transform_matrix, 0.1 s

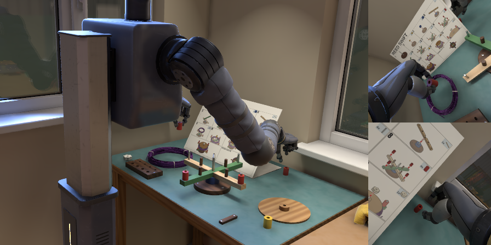R 706 -64 91, 34 5 -94, 93 16 34, 20, tips 15 23 124, 15 71 125, 6 43 74, -10 40 66, -21 39 59. L 420 247 194, 3 14 -99, -100 9 -1, 7, tips 15 -31 124, 16 -62 126, 6 -45 63, -10 -43 56, -22 -42 51. Base. Camera -588 -953 658, 63 73 -28, 76 -64 4
right matrix: -0.166 0.927 0.338 0.706 0.986 0.158 0.052 -0.064 -0.005 0.342 -0.940 0.091; gripper: 0.020; thumb: 0.015 0.023 0.124; index: 0.015 0.071 0.125; middle: 0.006 0.043 0.074; ring: -0.010 0.040 0.066; little: -0.021 0.039 0.059
left matrix: -0.091 -0.996 0.026 0.420 -0.986 0.094 0.141 0.247 -0.143 -0.013 -0.990 0.194; gripper: 0.007; thumb: 0.015 -0.031 0.124; index: 0.016 -0.062 0.126; middle: 0.006 -0.045 0.063; ring: -0.010 -0.043 0.056; little: -0.022 -0.042 0.051
base: 0.000 0.000 0.000

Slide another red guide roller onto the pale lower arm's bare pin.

right matrix: -0.157 0.922 0.355 0.720 0.988 0.147 0.056 -0.062 0.000 0.359 -0.933 0.070; index: 0.015 0.070 0.125; middle: 0.006 0.044 0.074; ring: -0.010 0.041 0.065; little: -0.022 0.040 0.059
left matrix: -0.136 -0.991 0.020 0.395 -0.981 0.137 0.139 0.202 -0.140 -0.001 -0.990 0.192; gripper: 0.000; thumb: 0.016 -0.043 0.121; index: 0.017 -0.051 0.122; ring: -0.010 -0.043 0.055
